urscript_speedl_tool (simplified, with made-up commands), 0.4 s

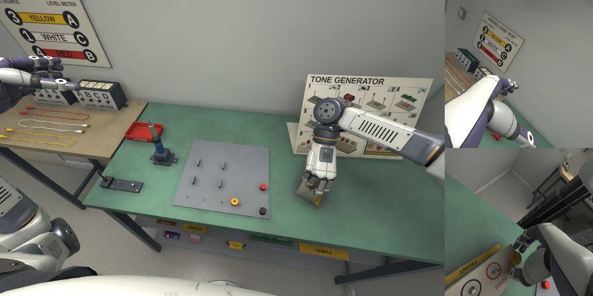R 290 515 294, 0 100 0, -17 0 -99, 33, tips 15 22 124, 24 71 126, 6 70 125, -10 40 66, -21 39 59. L -335 199 372, 67 33 67, 69 6 -72, 96, tips 15 12 123, 21 -106 124, 4 -106 125, -13 -107 122, -28 -104 102. Base. Camera 1446, 0 76 65, 100 0 0

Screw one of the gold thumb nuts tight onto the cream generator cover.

right: speedl(in_tool([0.001, 0.000, 0.003, 0.00, 0.00, 0.00]), a=5)
right: rq_move(206)
right: set_thumb([0.001, 0.019, -0.001])
right: set_index([0.000, -0.022, 0.000])
right: set_middle([0.000, -0.020, 0.000])
right: set_ring([0.000, 0.000, 0.000])
right: set_little([0.000, 0.000, 0.000])
left: speedl(in_tool([0.000, 0.000, 0.000, 0.00, 0.00, 0.00]), a=5)
left: rq_move(0)
left: set_thumb([0.000, 0.000, 0.000])
left: set_index([0.000, 0.000, 0.000])
left: set_middle([0.000, 0.000, 0.000])
left: set_ring([0.000, 0.000, 0.000])
left: set_little([0.000, 0.000, 0.000])
set_base([0.000, 0.000, 0.000])
